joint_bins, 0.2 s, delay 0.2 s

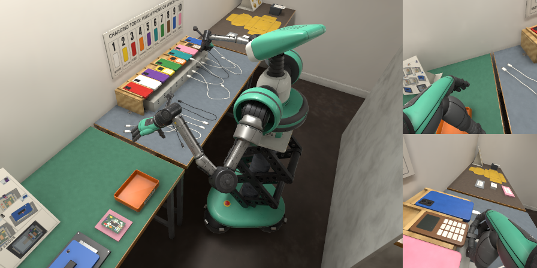R joints 91 50 -90 56 46 -74 119, 664 -535 109, 40 -5 -92, -10 -100 1, 0, tips 13 37 105, 19 56 107, 7 45 63, -10 42 56, -22 41 51. L joints 5 54 33 124 53 -96 36, 433 429 204, 8 -16 -98, -91 -42 0, 96, tips 15 12 123, 21 -106 124, 4 -106 125, -13 -107 122, -28 -104 102. Torso joints 228. Base. Camera -71 1033 1014, 28 -64 -72, -89 -46 6

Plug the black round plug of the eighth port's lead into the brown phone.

128 132 128 135 127 126 130 4 127 127 128 128 129 128 128 128 128 128 128 128 128 128 128 127 127 129 129 128 127 128 255 128 128 128 128 128 128 128 128 128 128 128 128 128 128 128 128 128 128 128
